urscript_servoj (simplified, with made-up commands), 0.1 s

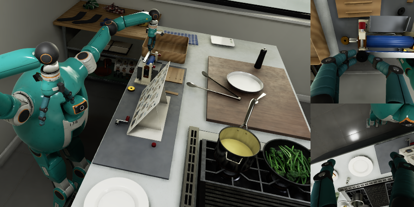R joints 4 143 42 93 -31 108 127, 277 -265 405, 0 0 -100, 0 100 0, 126, tips 0 -75 146, 12 74 147, -12 74 147. L joints 103 121 -91 60 -81 104 -120, 190 752 211, -1 0 -100, 17 -98 -1, 26, tips 0 22 145, 12 -22 146, -12 -21 147. Torso joints 485. Base. Camera 870 -828 1078, -27 73 -62, 90 42 10
right: servoj([0.0686, 2.4955, 0.7266, 1.6266, -0.5435, 1.8776, 2.2250])
right: rq_move(0)
right: set_thumb([0.000, -0.075, 0.146])
right: set_index([0.012, 0.074, 0.147])
right: set_middle([-0.012, 0.074, 0.147])
left: servoj([1.7976, 2.1143, -1.5948, 1.0484, -1.4119, 1.8232, -2.0940])
left: rq_move(202)
left: set_thumb([0.000, 0.022, 0.145])
left: set_index([0.012, -0.022, 0.146])
left: set_middle([-0.012, -0.021, 0.147])
set_torso([0.485])
set_base([0.000, 0.000, 0.0000])

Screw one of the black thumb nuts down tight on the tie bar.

left: servoj([1.7852, 2.1175, -1.5863, 1.0569, -1.4059, 1.8170, -1.6176])
left: rq_move(197)
left: set_thumb([0.000, 0.024, 0.145])
left: set_index([0.012, -0.023, 0.146])
left: set_middle([-0.012, -0.022, 0.147])
